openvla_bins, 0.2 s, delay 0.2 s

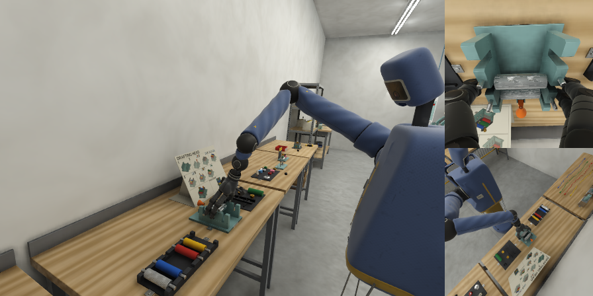R -12 294 1118, -35 87 35, -55 11 -83, 135, tips 0 -76 178, 15 80 177, -15 83 177. Base. Camera 1455, 5 -98 -21

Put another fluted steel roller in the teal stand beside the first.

128 132 129 128 128 128 201 128 128 128 128 128 128 128 128 128 128 128 128
